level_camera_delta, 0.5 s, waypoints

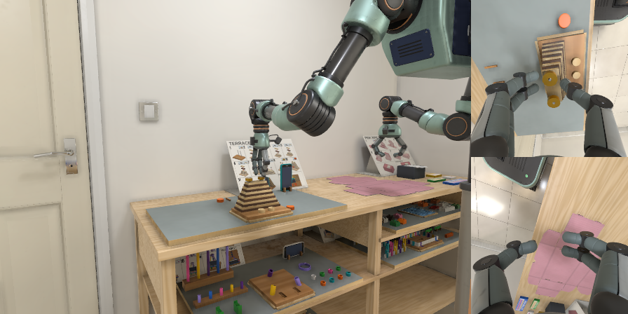R 684 135 1228, 0 100 0, -76 0 64, 35, tips 0 -26 130, 12 26 131, -12 25 131. L 95 162 1029, -1 100 1, 27 1 -96, 33, tips 0 25 145, 12 -24 146, -12 -24 146. Base. Camera 326, 0 10 99, 100 2 0

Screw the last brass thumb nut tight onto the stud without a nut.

R500500500500500500501t500500500i500499500m500500500 L500515500t500500500i500500500m500501500 B500500500
